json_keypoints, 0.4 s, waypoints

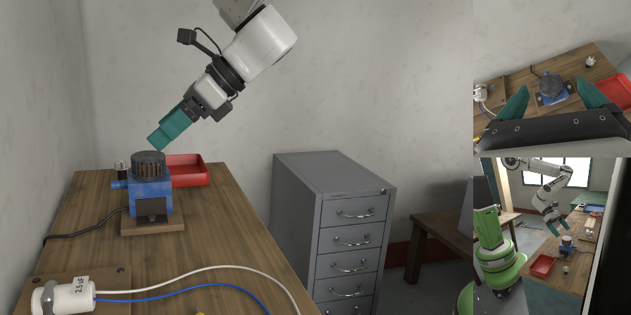R 752 -150 929, 72 -16 -67, -22 -97 0, 94. Camera 789 489 1100, -23 -92 -32, -97 24 2
{"arm": {"points": [665.7, -130.3, 1009.5, 764.8, -94.6, 928.6, 739.2, -205.7, 928.5]}}

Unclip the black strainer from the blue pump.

{"arm": {"points": [694.0, -131.6, 957.6, 790.6, -103.6, 876.7, 770.7, -196.5, 876.6]}}
